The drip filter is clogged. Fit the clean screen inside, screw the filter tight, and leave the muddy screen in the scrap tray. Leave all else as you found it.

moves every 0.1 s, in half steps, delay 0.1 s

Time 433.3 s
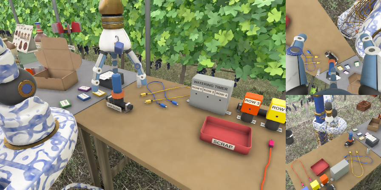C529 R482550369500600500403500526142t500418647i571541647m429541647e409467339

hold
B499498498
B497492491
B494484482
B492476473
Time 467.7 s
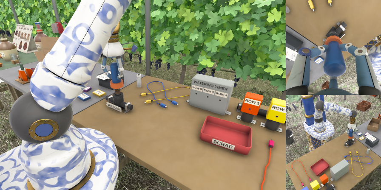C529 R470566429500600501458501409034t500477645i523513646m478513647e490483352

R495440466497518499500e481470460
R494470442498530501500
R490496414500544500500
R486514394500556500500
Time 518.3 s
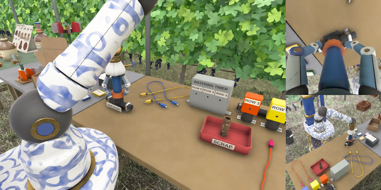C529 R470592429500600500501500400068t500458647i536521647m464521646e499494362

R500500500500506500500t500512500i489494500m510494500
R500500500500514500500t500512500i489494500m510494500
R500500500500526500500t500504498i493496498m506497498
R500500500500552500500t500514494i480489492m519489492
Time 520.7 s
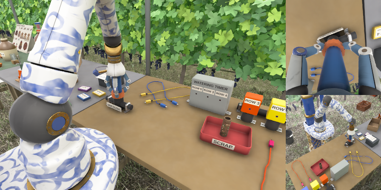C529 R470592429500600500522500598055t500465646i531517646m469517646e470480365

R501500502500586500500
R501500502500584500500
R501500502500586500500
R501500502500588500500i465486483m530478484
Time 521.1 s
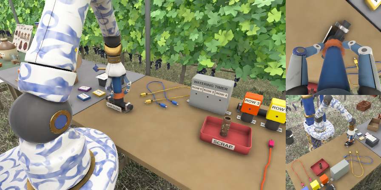C529 R470592429499600500575501566054t500466646i533511646m472523646e466479365

R501500502500584500500i463490483m528475484
R503500501499564498500i462493484m526471484
R500500500500494500500i461498484m523466484
Ri461501484m521463483
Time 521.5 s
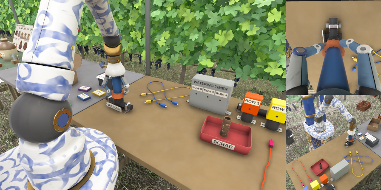C529 R469592430499600500587501549054t500466646i530509645m471526646e463479366

Ri463501484m523463482
hold
Ri466499485m526463481
R502498499500500500500i466500485m525463481
hold
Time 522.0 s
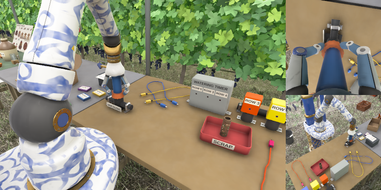C529 R469592430500600500586500550054t500465646i528511645m469524646e463479366

Ri468499486m526463481
R502500495
Rt500525490i472496488m529465481
R504500491t500513496i488496496m516482494
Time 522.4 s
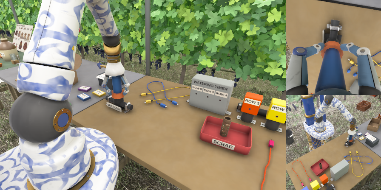C529 R469592431500600501586500551054t500465646i525515645m465522646e463479366

R505500488t500499500i500499500m501500500
R505500488498500501500i501500500m499500500
R506500490t500499500i500501500m498500500
R505492493t500499500i498501499m497500500
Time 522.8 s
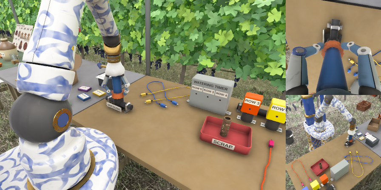C529 R470592430499600500586500551059t500463646i531515646m465523647e463479366

R505480493t500497500i498502499m496502500
R505456493t500490500i507508500m492504500
R506430494500502500500t500485500i514511500m487505500
R504406498t500486500i516510500
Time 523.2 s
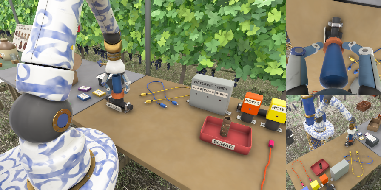C529 R471583429499600501587500550076t500454646i537522646m458526647e462476360

R502386499497500499500t500492500i510505500m494502500
R502384499m499500500
R500396500m501499500
R500422500
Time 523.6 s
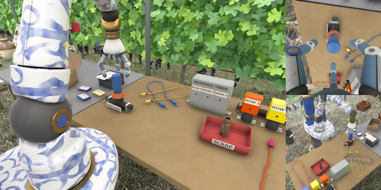C529 R471562428500600500587500550092t500446646i546527646m452528647e459471352

R502452499
R502474499
hold
hold
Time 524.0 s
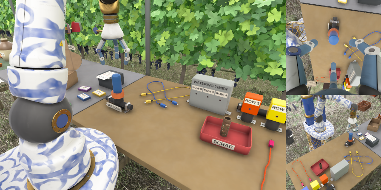C529 R471552428500600500587500550092t500446646i547527646m453527647e458470350

hold
hold
hold
hold
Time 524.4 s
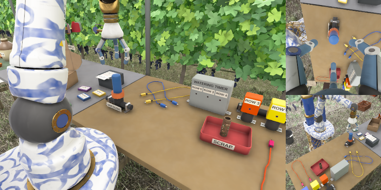C529 R471552428500600499587501550092t500446646i547527646m453527647e458471350

hold
hold
hold
hold
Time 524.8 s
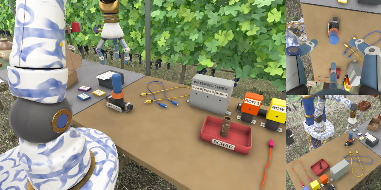C529 R471552428500600499587501550092t500446646i547527646m453527647e458471350

done
